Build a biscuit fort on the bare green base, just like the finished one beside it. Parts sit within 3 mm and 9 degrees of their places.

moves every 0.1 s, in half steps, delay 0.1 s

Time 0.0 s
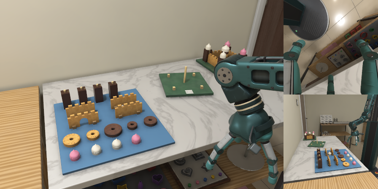C531 R565615360500600500432500574148t500416653i573542653m427542653e595531329

hold
R499500502t500506500i495497500m505497500
R498498506503504500500t500512500i490494500m510494500
R494492522507512501500t500511500i490494500m510494500
R489486541513520500500t500509500i491495500m509495500
R482476569520534499500t500506500i491495500m509495500
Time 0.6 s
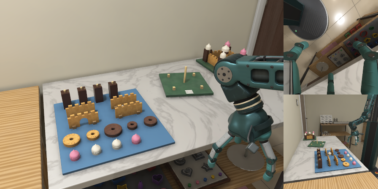C531 R564614363500600503436497577127t500428653i562536653m438536653e594530330

R480464594528548498500t500505500i491495500m509495500
R482452609533560499500t500505500i491495500m509495500
R487444616534566500500t500507500i491495500m509495500
R494438617533572499500t500508500i491495500m509495500
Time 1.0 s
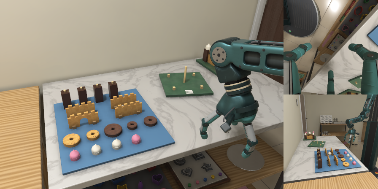C531 R561606382506597522467481592107t500435653i552530653m448530653e591528337

R504434612530574499500t500508500i490494500m510494500
R509430606527574502500t500508500i490494500m510494500
R513428598526574504500t500508500i491495500m509495500
R518426589523576507500t500508500i495497500m505497500
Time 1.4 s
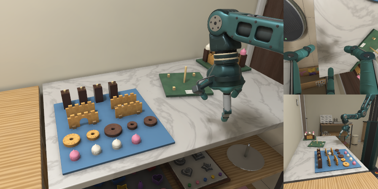C531 R562592405520592535516462591082t500445653i540523653m460523653e588524347

R523424583520576507500t500509500i497498500m503498500
R526424578518576510500t500500499i498499499m502499499
R526424570516576512500t500508499i488493497m512493497
R527424563515574513500t500503500i499500500m501500500
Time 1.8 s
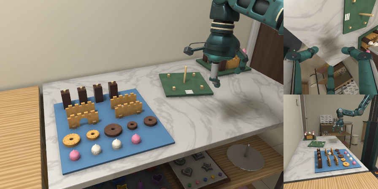C531 R567576422533589532562454564070t500452652i536521652m464521652e588519357

R526422559511574515500t500505500
R524420555510574519500t500502500
R524420552509574521500t500502500
R522420548506574524500
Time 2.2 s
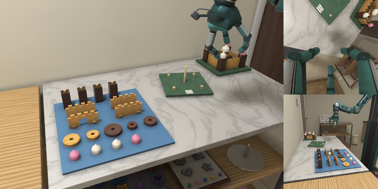C531 R572562433537590522587458525065t500457652i535520653m465520653e589515364

R520420544505572525500
R517418541502570528500
R514416541502568531500
R511414539502564531500
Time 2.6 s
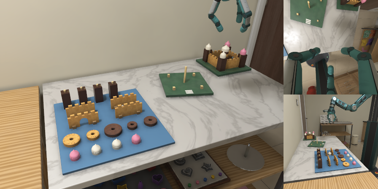C531 R576544443526596506593477471065t500459652i535520653m465520653e593506375

R510418535501560533500
R506428529501550530500
R504442522500538524500
R503462515500524516500
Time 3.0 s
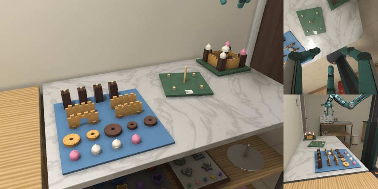C531 R577528449505600500577496436065t500459652i535520653m465520653e597500381

R502480507499512507500
R500494503500506503500
R500498500500502500500
hold
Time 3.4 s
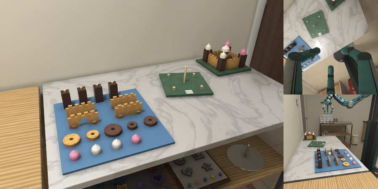C531 R577524451500600500571500430065t500459652i535520653m465520653e598499382

hold
hold
R500504500
R498510499e500510500
R498518499e500520500
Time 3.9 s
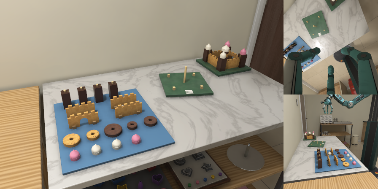C531 R577524451500600500571500430065t500459652i535520653m465520653e598499382

R500526500e500528500
R500534500e500534500
R500544500e501542498
R500552500e500548497
